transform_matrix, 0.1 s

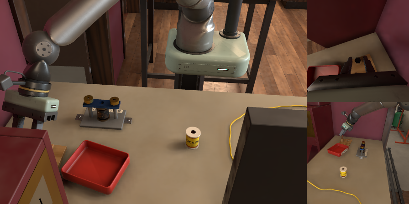R 717 -380 85, 56 -14 -81, -24 -97 0, 34. Camera 1155 -41 601, -77 -8 -63, -11 99 1
matrix: 0.790 -0.241 0.564 0.717 -0.197 -0.971 -0.139 -0.380 0.581 -0.001 -0.814 0.085; gripper: 0.034

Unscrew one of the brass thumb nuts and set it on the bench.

matrix: 0.801 -0.232 0.551 0.715 -0.189 -0.973 -0.136 -0.378 0.568 0.005 -0.823 0.120
